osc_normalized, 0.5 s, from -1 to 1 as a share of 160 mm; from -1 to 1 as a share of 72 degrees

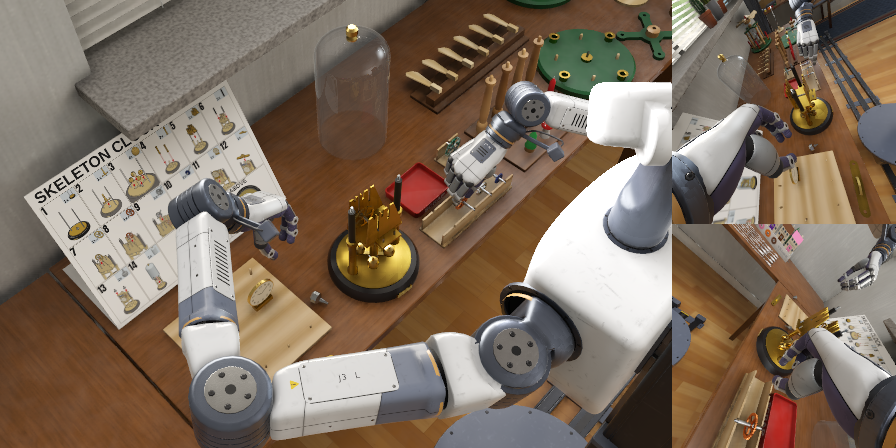R 403 -155 155, 15 13 -98, 4 99 14, 9, tips 15 30 124, 15 64 126, 7 44 74, -10 40 66, -21 39 59. L 504 233 285, -17 -5 -98, -27 96 0, 25, tips 15 -27 124, 24 -67 125, 7 -67 125, -10 -41 66, -22 -39 59. Base. Camera -87 645 1322, 43 -40 -81, -70 -71 -2

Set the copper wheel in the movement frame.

[0.120, -0.354, -0.334, -0.089, 0.038, 0.023, 0.83, 0.000, 0.000, 0.000, 0.000, 0.000, 0.000, 0.000, 0.000, 0.000, 0.000, 0.000, 0.000, 0.000, 0.000, 0.000, 0.000, 0.000, 0.000, 0.000, 0.000, 0.000, 0.47, 0.000, 0.000, 0.000, 0.000, 0.000, 0.000, 0.000, 0.000, 0.000, 0.000, 0.000, 0.000, 0.000, 0.000, 0.000, 0.000, 0.000, 0.000]
